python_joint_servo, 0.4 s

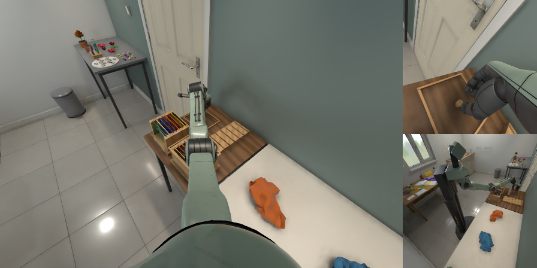R joints -20 57 45 -14 -68 23, 865 252 78, 0 0 -100, 100 -4 0, 24, tips 20 35 149, 30 78 150, 8 78 150, -13 48 80. Torso joints 548. Base. Head 17 47. Camera 106 23 727, 65 19 -74, 29 -96 0
arm.servo_j([-0.345, 0.991, 0.794, -0.248, -1.182, 0.408])
arm.gripper.move(0.024)
arm.move_thumb(0.020, 0.035, 0.149)
arm.move_index(0.030, 0.078, 0.150)
arm.move_middle(0.008, 0.078, 0.150)
arm.move_ring(-0.013, 0.048, 0.080)
torso.move(0.548)
base.move(0.000, 0.000, 0.000)
head.move(0.292, 0.827)

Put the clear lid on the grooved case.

arm.servo_j([-0.345, 1.000, 0.730, -0.253, -1.139, 0.421])
arm.gripper.move(0.030)
arm.move_thumb(0.020, 0.032, 0.149)
arm.move_index(0.030, 0.080, 0.150)
arm.move_middle(0.008, 0.080, 0.150)
